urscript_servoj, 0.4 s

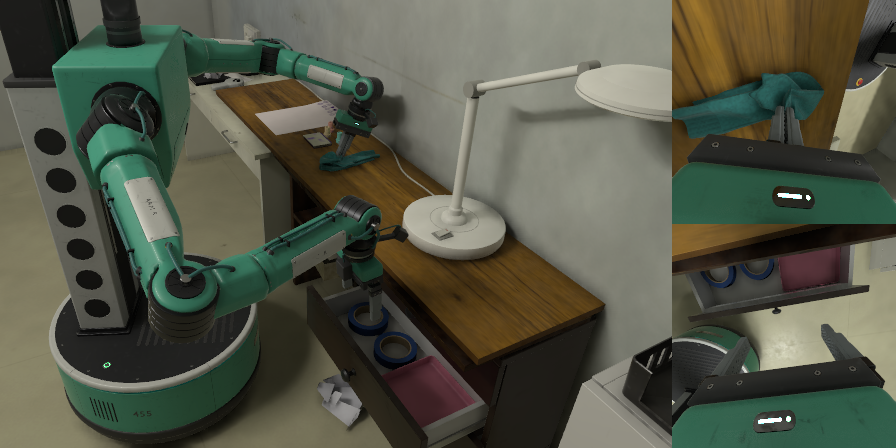R joints 49 62 -58 109 70 -85 18, 540 -358 304, 8 4 -100, 40 -92 0, 106. L joints 70 48 -79 90 94 -101 -40, 556 294 330, -37 -6 -93, -92 -13 37, 2. Torso joints 372. Camera 400 -1255 1080, 8 83 -55, 100 -8 2
servoj([0.8539, 1.0834, -1.0164, 1.8953, 1.2161, -1.4907, 0.3085]) # right
rq_move(9) # right
servoj([1.2291, 0.8350, -1.3716, 1.5668, 1.6325, -1.7545, -0.6928]) # left
rq_move(250) # left
set_torso([0.372])

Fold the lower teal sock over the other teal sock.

servoj([1.2306, 0.8149, -1.3718, 1.5251, 1.6224, -1.7568, -0.7126]) # left
rq_move(206) # left
